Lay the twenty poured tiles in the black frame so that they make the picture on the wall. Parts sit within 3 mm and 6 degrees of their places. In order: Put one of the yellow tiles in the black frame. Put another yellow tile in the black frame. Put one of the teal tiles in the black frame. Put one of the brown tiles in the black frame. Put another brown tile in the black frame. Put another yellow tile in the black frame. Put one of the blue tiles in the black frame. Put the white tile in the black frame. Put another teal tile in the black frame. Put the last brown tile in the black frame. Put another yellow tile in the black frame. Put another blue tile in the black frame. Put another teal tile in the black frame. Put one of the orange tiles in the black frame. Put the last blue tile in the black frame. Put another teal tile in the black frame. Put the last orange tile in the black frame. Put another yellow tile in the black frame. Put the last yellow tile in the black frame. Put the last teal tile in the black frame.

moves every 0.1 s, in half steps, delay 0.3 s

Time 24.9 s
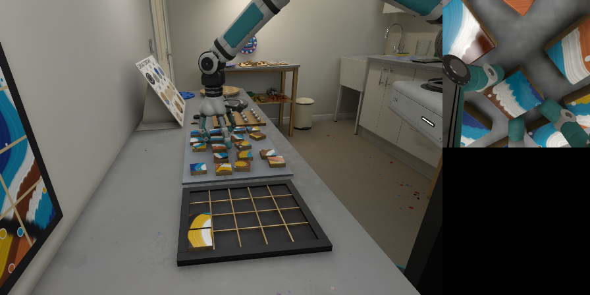C524 R491584461500600500400500493048t500468647i613463629m518526647r481526646l388464629e568461430

Ri497501503r500499499l503501503
R503488501t500504499i495502504m499498499l504501504
R503470501t500504499l505501504
R500462478498490501500i497501503l504501503
R497470439496470500500i498501502r500498500
R496482403495454498500l502501501
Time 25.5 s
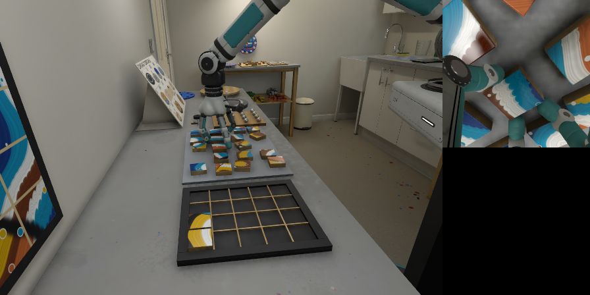C524 R491582461500600500400500493047t500468647i608465633m518525647r482526646l391464632e569459430

R493488384493444499500
R493492376491440499500
R493494374491440499500
R493496374489440500500
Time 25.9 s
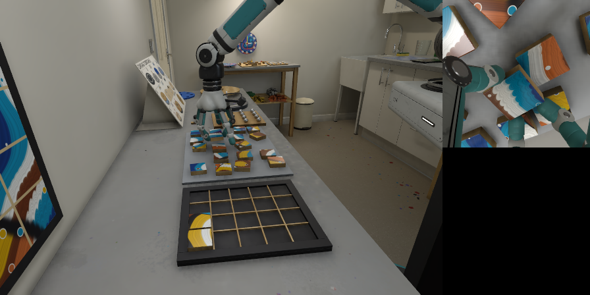C524 R490578447501600497405500469047t500468647i607466635m518525647r481526646l394466635e569455422

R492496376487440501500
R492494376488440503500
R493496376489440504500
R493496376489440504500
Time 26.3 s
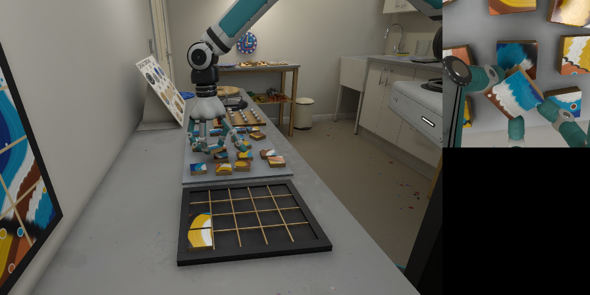C524 R488577416504599491431496427047t500468647i606466635m518525647r481526647l395466635e567454411

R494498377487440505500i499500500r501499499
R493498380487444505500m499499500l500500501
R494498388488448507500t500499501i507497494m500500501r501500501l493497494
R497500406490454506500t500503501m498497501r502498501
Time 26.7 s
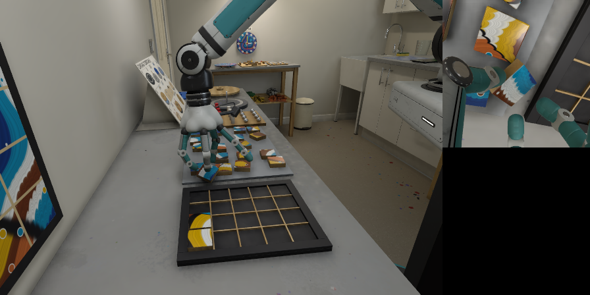C524 R486576389507599485470488405043t500471646i606466635m517524646r482524646l395466635e566456400

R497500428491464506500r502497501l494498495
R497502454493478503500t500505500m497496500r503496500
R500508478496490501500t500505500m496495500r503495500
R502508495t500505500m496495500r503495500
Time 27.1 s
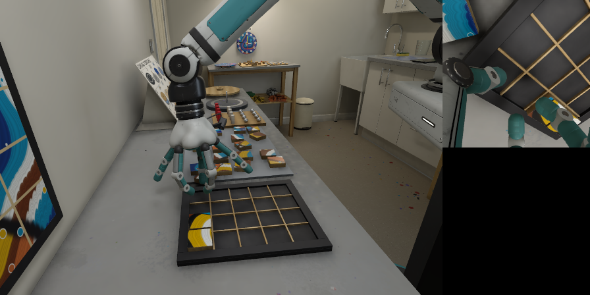C524 R485577370508598482501481402041t500472647i612463630m516523647r483524647l389464630e564459392

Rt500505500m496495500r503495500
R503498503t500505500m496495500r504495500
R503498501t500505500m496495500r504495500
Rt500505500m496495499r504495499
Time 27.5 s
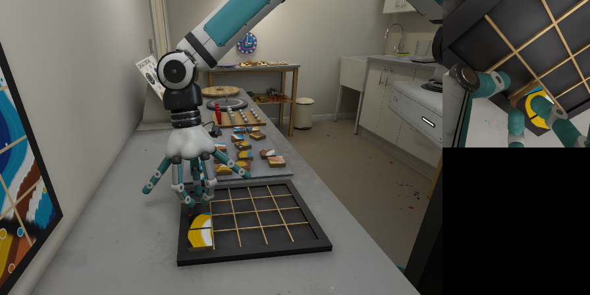C524 R484578365509598480508480402027t500479647i613463629m512517647r487518647l387463629e563460391

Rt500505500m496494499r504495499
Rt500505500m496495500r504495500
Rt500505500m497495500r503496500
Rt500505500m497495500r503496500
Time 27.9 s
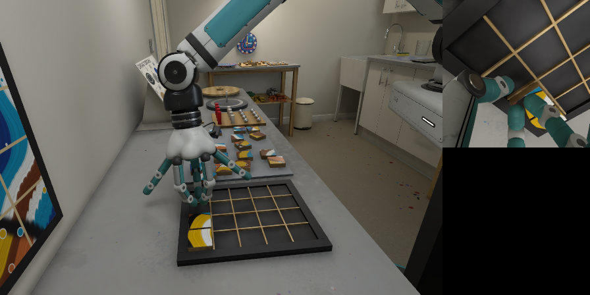C524 R484578365509598480508479402015t500484647i613463629m508512647r490513647l387463629e563460391

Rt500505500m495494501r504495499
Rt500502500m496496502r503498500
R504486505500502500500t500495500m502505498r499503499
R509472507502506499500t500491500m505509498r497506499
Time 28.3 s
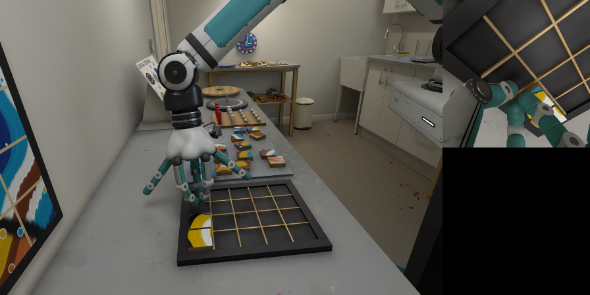C524 R484578365509598480508479402005t500490647i613463629m506507648r493509647l387463629e563460391

R525456520507526497500t500488500m506510497r495509499
R547446537514552497500t500488500m510516501r494510500
R564436552518572497500t500488500m508512499r493511500
R573432559520582496500t500489500m508511499r493510500
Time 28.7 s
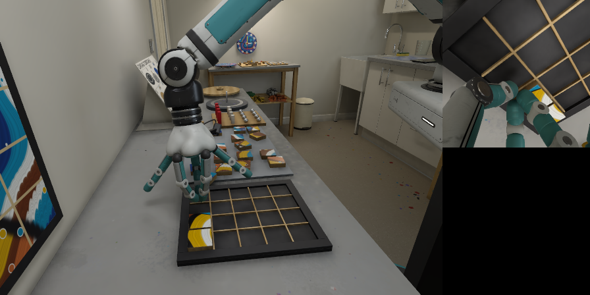C524 R485575366508598481504481402011t500485647i613463629m507509648r491511647l387463629e566456391

R571436558518580497500t500489500m507509499r492510500
R565442554517574500500t500491500m506508500r494508500
R554454543515562500500
R541468533511546500500
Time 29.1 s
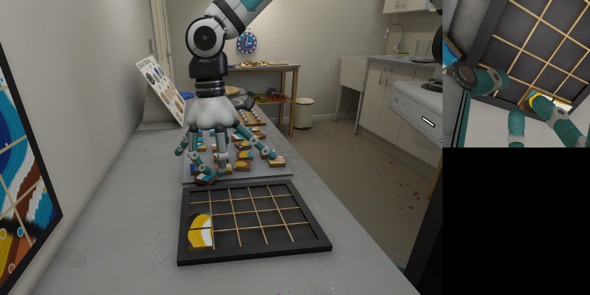C524 R498562377503600491453493412040t500471647i613463629m517523647r484522646l387463629e582439395

R526484522506530500500
R516496513503516501500
R507500506502506499500
R503500503
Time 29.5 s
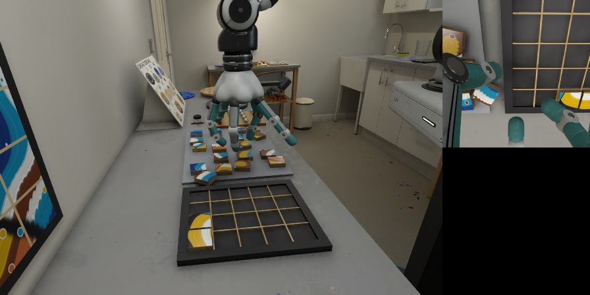C524 R509553386500600499420499440056t500464647i613463629m521529647r479529646l387463629e592432397

R503498501500500500500
hold
R503498501t500501500m499499500
R497496503500490500500t500503499i499501501m498497499r501499500l501500501
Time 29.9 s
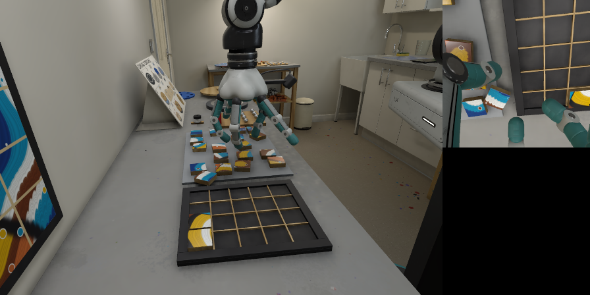C524 R509554387500600500419500442056t500464647i613463629m522529647r479529646l387463629e592432397

R493494505500476500500t500501500i500501500m499499500r500500501l501500500
R485502510500454500500t500501500r501499500
R475514514500432500500i501500499l499500499
R468524517500414500500l496499496
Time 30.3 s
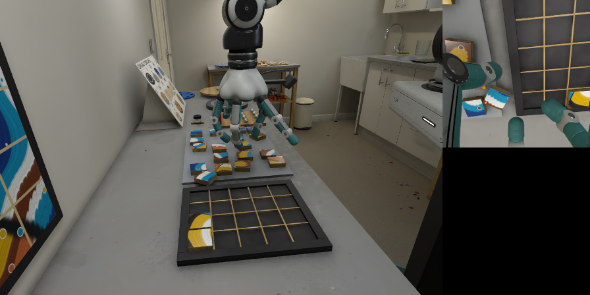C524 R509553387500600500422500438054t500465646i612464630m521528647r479529646l387463629e592432397

R466528518500404500500l496499496
R465532520498400501500
R465534520499400503500l497499497
R464536519501400502500
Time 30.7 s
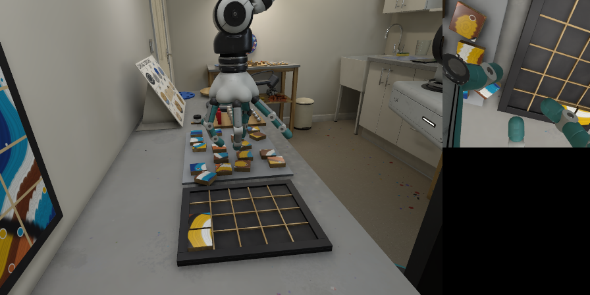C524 R503557390500600500464500407053t500466647i613464629m521528647r480528647l390464631e585437398

R464536519501400502500
R466538518500402500500
R468538517498408501500
R474536515499422503500
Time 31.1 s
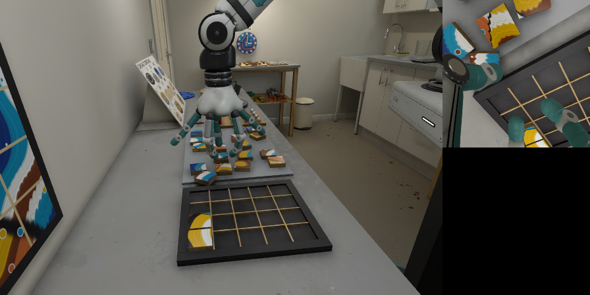C524 R495565393500600500536500407053t500466647i613464629m521528647r480528647l389464631e576444399

R479534513501438502500
R490528508501462502500
R497522503500484500500
R501512502
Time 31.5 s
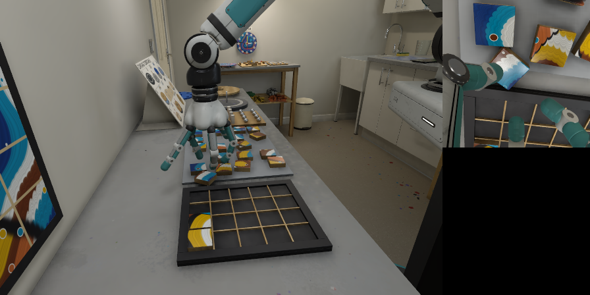C524 R488574397500600500584500446053t500466647i613464629m521528647r480528647l389464631e569451400

R503504501
hold
hold
R501506502499502503500
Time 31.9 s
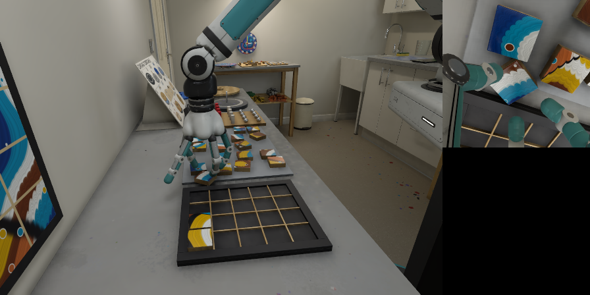C524 R487578397501600500590499456053t500466647i613464629m521528647r480528647l389464631e568453400

R501514502
R503520501
R503520501500502500500
R503518501
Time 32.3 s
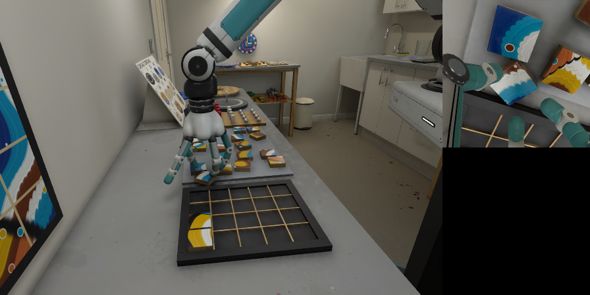C524 R487579397500600500590500455053t500466647i613464629m521528647r480528647l389464631e567453400

R503512501
hold
hold
hold
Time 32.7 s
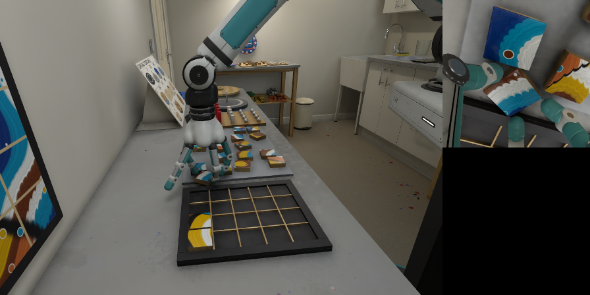C524 R487583397500600500589500455053t500466647i613464629m521528647r480528647l389464631e566456400

Rt500504500m497496500r502497500l498500498
Rt500505500m496495500r503496500
Rt500505500
Rt500501500m499498499r500499500l498499498
Rt500503498i498500502m499497498r501498499l499499499
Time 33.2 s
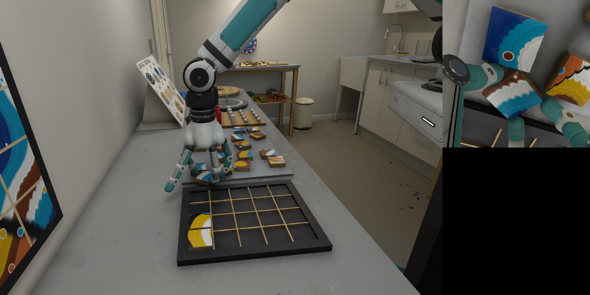C524 R487584397500600500589500455048t500468647i613464629m518526647r481526647l390465632e566456400

Ri496501504l500499500
R503488501i495501504l501500501
R503468501t500503499i497501502
R502452478501488504500
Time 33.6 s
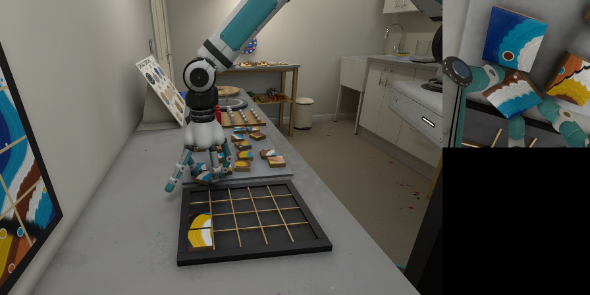C524 R487584397500600500589500455047t500468647i612464630m518525647r482526647l389464631e566456400

R501452437505466507500i498501502
R499464399508448510500
R498482382509440512500
R497498391508444510500
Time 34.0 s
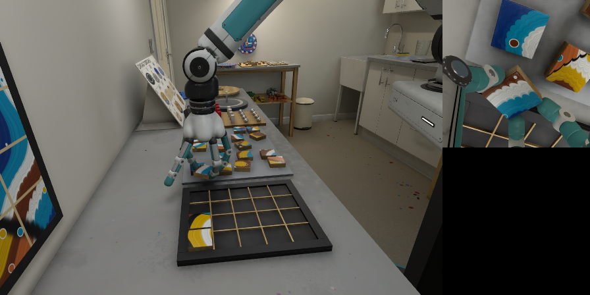C524 R487576391497600501594503465047t500468646i608465633m518525646r482526647l390464632e569451397

R498512415507456506500
R501518448506472504500
R502516478
R503512497498496501500i501499499m500498500r500498499l501501501
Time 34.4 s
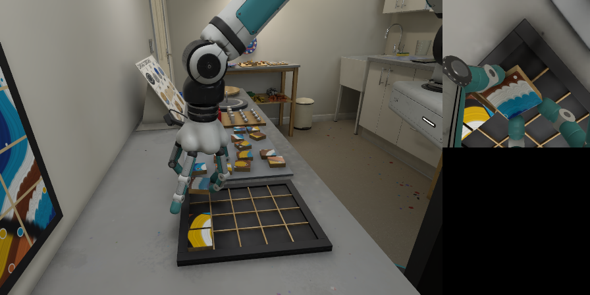C524 R485575369490599505599510504047t500468647i606466635m518525646r482526647l390464632e571451386

hold
hold
hold
R503508501500502500500
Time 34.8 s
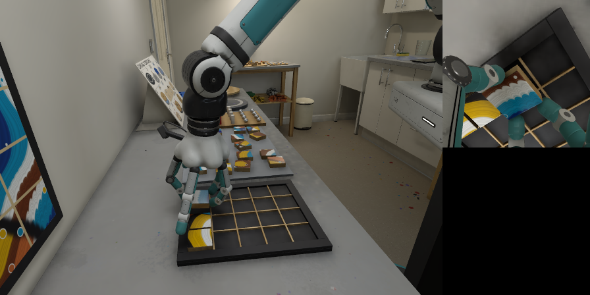C524 R485578366489599505599511510047t500468646i607465635m518525647r482526646l392465633e570453384

R504518499
R502518499
R503512501499502503500
R503506503
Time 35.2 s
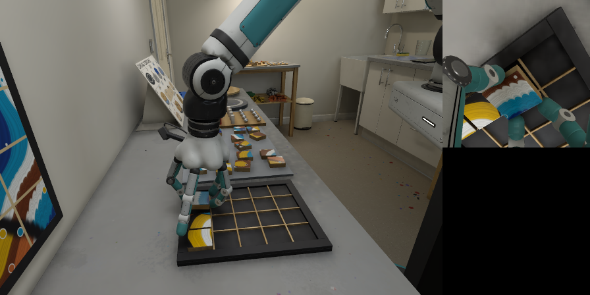C524 R485580366489599506599511509047t500468646i607465634m518525647r481526646l392465633e569454384

R503502503500500500500
R504500499
R506500498
R506498498
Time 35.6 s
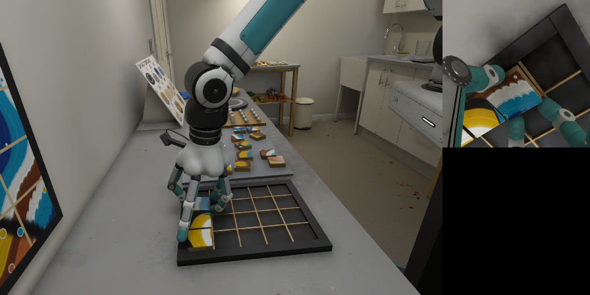C524 R485583366488599505599511509047t500468646i607465634m518525647r481526646l392465633e569455383

hold
hold
Rt500502499r499499500
Rt500501500m500499500
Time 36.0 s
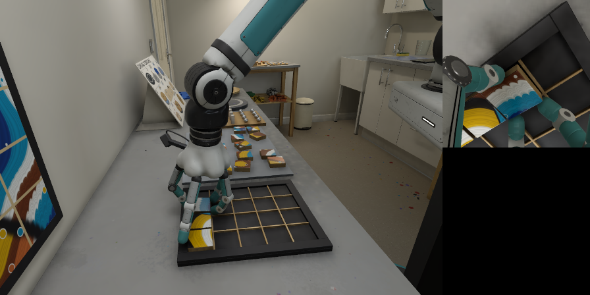C524 R486583365488599505599511509047t500468647i607465634m519525647r482525646l392465633e569455383

Rt500499500m500501500r500501500
Rr500501500
Rt500499500m501501500r499501500
Rt500499500m501501500r499501500
Rt500497500m502503500r498503500
Rt500498500i501500499m502504500r498502500l499500499
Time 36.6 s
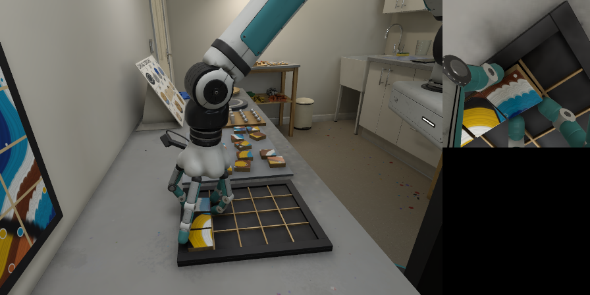C524 R486583365488599505599511509049t500466647i607465634m519526647r481526646l392465633e569455383

Rm502503500
hold
R503494501
R503480503500502500500r499501501
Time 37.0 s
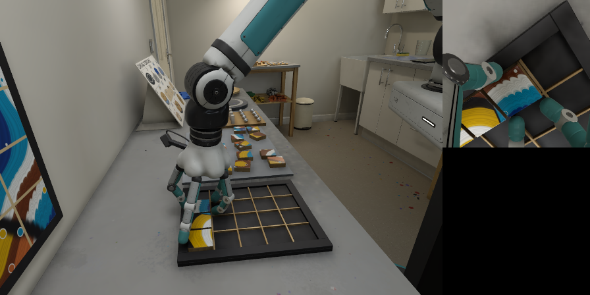C524 R486583365488599505599511509055t500464647i607465634m521529647r480528646l391465633e569455383

R507464508498510501500i502499499l499499499
R520464529494536502500i503499497l498499498
R534470547492564501500i503499497l497499497
R543480560489584500500i503499497
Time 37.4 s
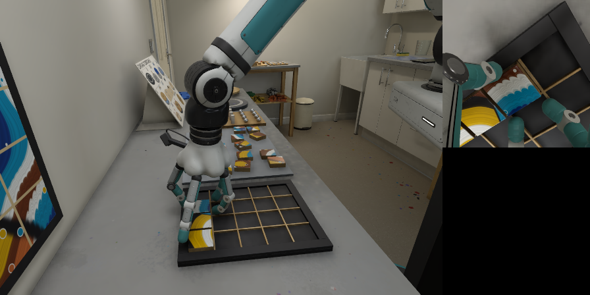C524 R486580365489599506599511507056t500464647i608465634m522529647r479529646l391465632e570453384

R546486566489592500500i502499498l498499498
R548490567489594500500
R548490565491594499500i504499496
R546492566491594499500i504499496
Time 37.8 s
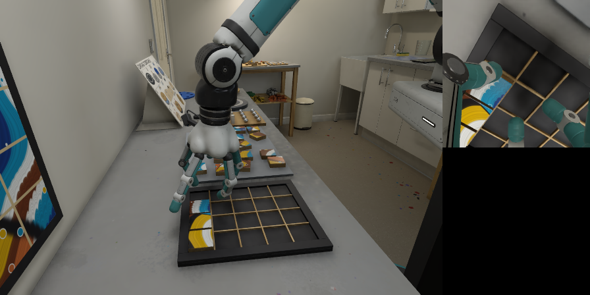C524 R493575375490599504591511459056t500464647i609465633m522529647r479529647l388464630e576445390

R546494566493594499500i504499496
R548494567493594499500
R548494567493594499500
R548494567493594499500
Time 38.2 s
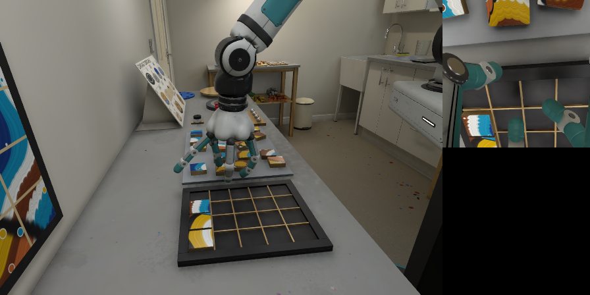C524 R503574389492600503543506410056t500464647i609465633m522529647r479529647l387463629e581440397

R546496566495596498500
R546498566495596498500
R546498566497594497500
R548498567497594497500
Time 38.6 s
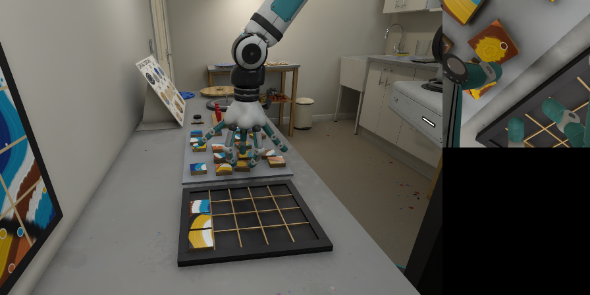C524 R514573405495600502466500406056t500464647i608465633m522529647r479529647l387463629e586435403

R548500565497594497500
R545502564497588497500
R540506557499580496500
R531512546499564498500
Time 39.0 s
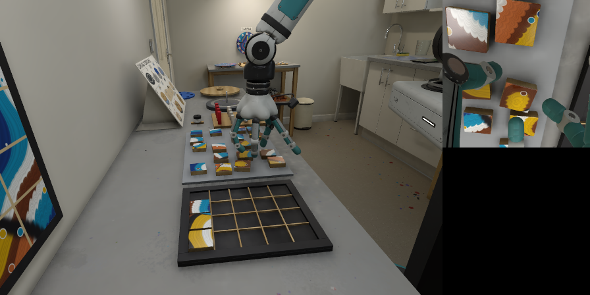C524 R522573417498600501418499443056t500464647i608465633m522529647r479529647l387463629e591433409

R523520532499546498500
R513520516502524499500
R506516504
R502508499500500500500
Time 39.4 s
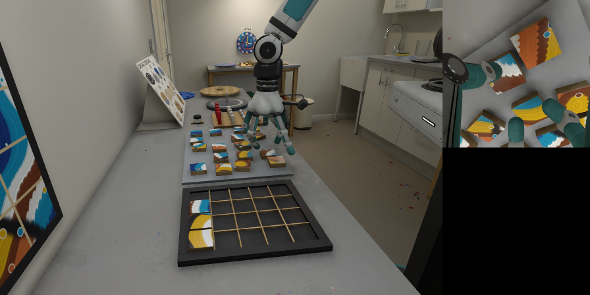C524 R530575428500600500400500493056t500464647i608465633m522529647r479529647l387463629e592433413

hold
hold
R503498501
hold
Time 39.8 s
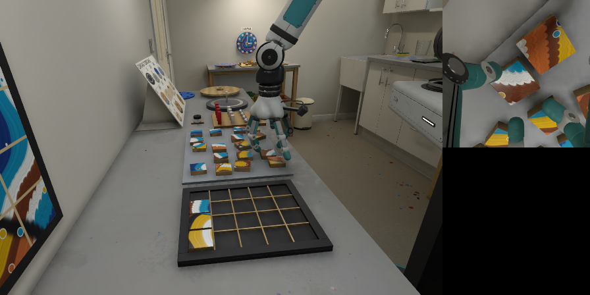C524 R531578429500600500400500500056t500464647i608465633m522529647r479529647l387463629e590434414

R503508501
R501518504
R501522504
R501520502
R503514501
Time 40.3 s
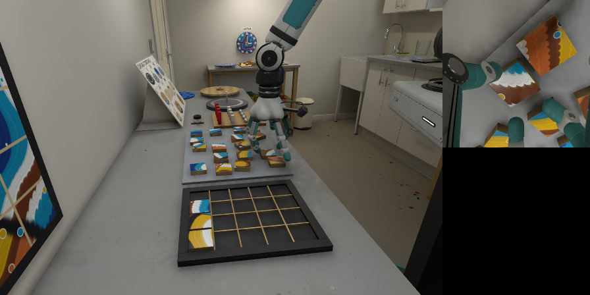C524 R531580429500600500400500499056t500464647i608465633m522529647r479529647l387463629e589435414

R503508501
R503504501
hold
hold
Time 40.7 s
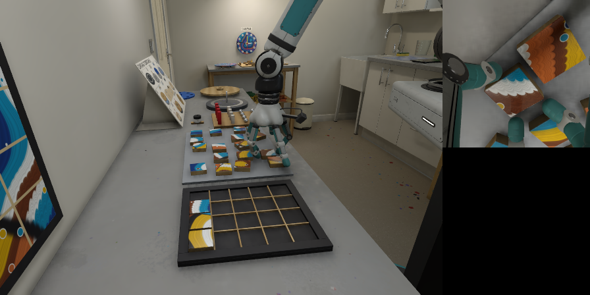C524 R531584429500600500400500499056t500464647i608465633m522529647r479529647l387463629e587437415

hold
Rt500504500m497496500r503497500
Rt500506500m496495500r503495500
Rr503495500
Rt500506500m496495500r503495500
Rt500503499m498498499r502498499
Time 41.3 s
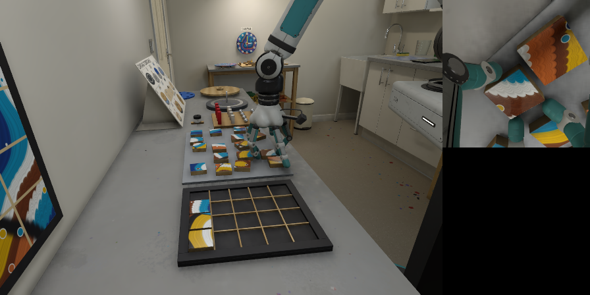C524 R531584429500600500400500499053t500466647i608465633m521528647r480528647l387463629e586437415

Rt500503498i503499497m499497498l503501503
R503490501i502499498r501498498l505502504
R503472501i501500499l505502505
R487462484498498501500l504501504
R458468454499496503500
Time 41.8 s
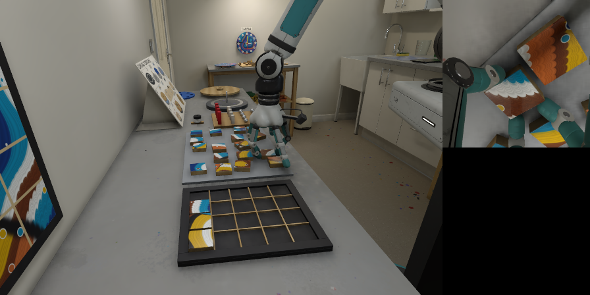C524 R531584429500600500400500499047t500469647i608465633m518525647r482526647l388464630e587436415

R434480427498496505500m500498500r500498500l501500500
R422490413496496506500
R418494408496496506500
R415494407494496507500i503499498r500497499l501500501
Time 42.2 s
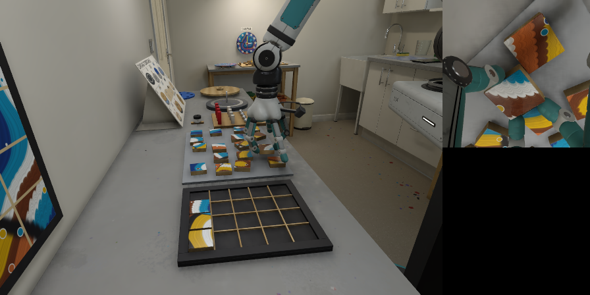C524 R525578423499600500400499498047t500468647i606466635m518525646r482526646l393465634e587435410

R415496407494496507500
R415496407494494507500
R419498410496494506500
R424498416496496506500
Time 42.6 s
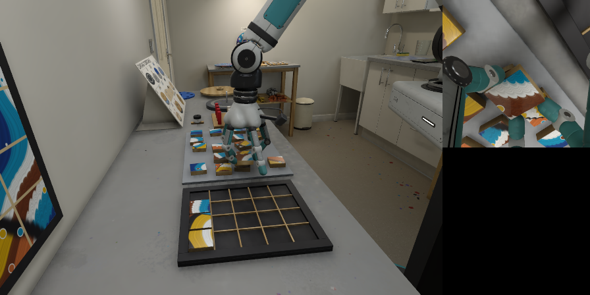C524 R506577403495600497400495495047t500468647i607465635m518525647r482526647l393465634e579441403

R437500428496496506500i499500500
R450500445496498506500
R469504465i498500501
R487508484i498501502
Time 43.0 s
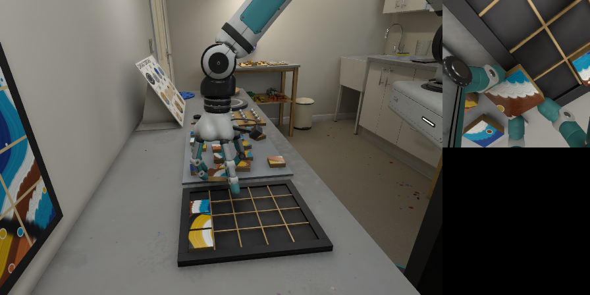C524 R487577382491599494401491491047t500468647i608465633m518525647r482525647l394465635e571449395

R499508496499498503500
hold
hold
hold
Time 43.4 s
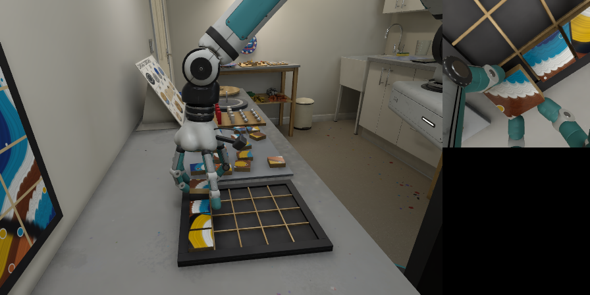C524 R483578377490599493401489491047t500468647i606465635m518525647r482525647l394465635e569452393

hold
R501508502498500501500
R501516502499500503500
R503518501
R503510501
